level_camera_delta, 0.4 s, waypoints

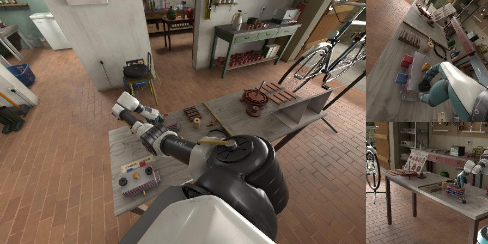R -181 607 528, 0 100 0, 100 0 8, 41, tips 16 18 124, 23 74 125, 7 75 125, -10 41 58, -22 41 52. Base. Head -50 49. Camera 729, 0 75 66, 100 0 0

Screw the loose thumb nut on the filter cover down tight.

R501501499500407500499t500500500i500500500m500499500r500499508l500499506 B500500500 E500500
